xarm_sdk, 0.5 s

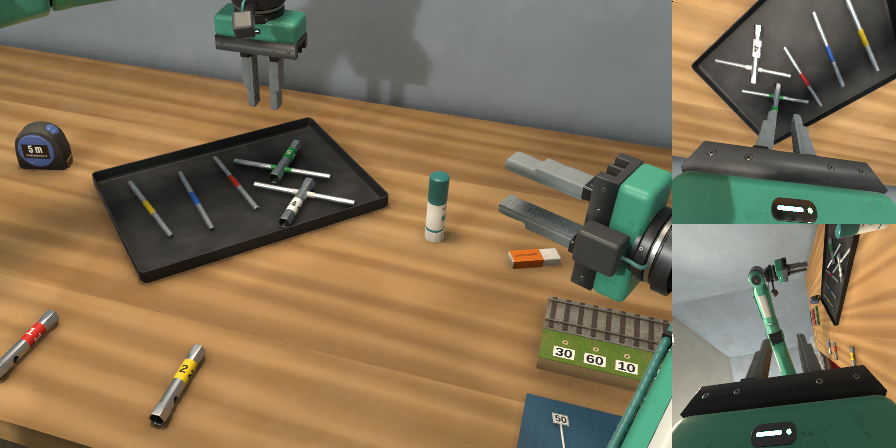R 748 45 234, -26 97 0, 0 0 -100, 36. L 738 501 127, 0 1 -100, -63 77 1, 22. Camera 296 -341 624, 44 67 -60, 83 -55 0
right.set_servo_cartesian([748.4, 44.7, 233.6, -89.9, 0.0, 15.1])
right.set_gripper_position(279)
left.set_servo_cartesian([737.6, 500.6, 127.2, 179.6, 0.2, -140.6])
left.set_gripper_position(168)

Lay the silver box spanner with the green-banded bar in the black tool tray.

right.set_servo_cartesian([748.7, 44.8, 233.5, -89.9, 0.1, 15.0])
left.set_servo_cartesian([731.4, 497.3, 134.7, 179.6, -0.1, -140.7])
